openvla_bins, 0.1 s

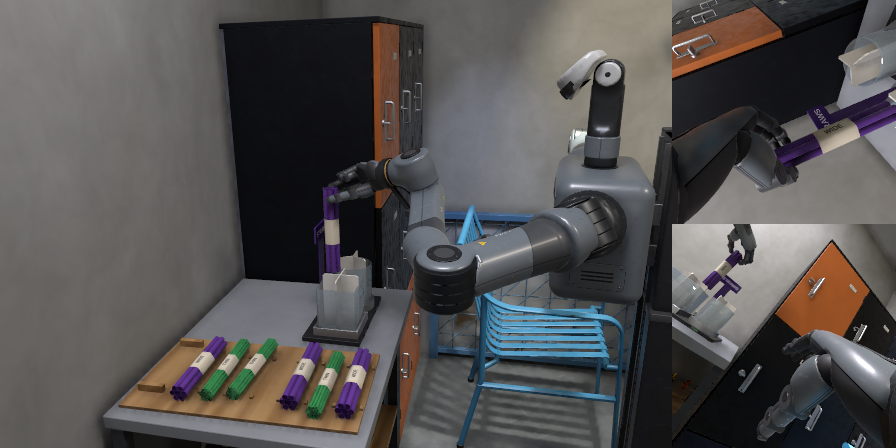R 418 113 1590, -72 54 45, -61 -79 -2, 96, tips 17 -13 122, 29 106 123, 6 107 125, -18 107 121. L -6 -64 1303, -93 35 13, -1 31 -95, 31, tips 17 -24 123, 26 -71 125, 6 -72 124, -14 -42 57. Base. Camera 663, -4 -95 -30

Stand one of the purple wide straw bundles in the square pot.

128 128 128 128 128 128 255 128 128 128 128 128 128 128 128 128 128 128 128 129 134 129 128 128 128 44 128 128 128 128 128 128 128 128 128 128 128 128 128 128 128
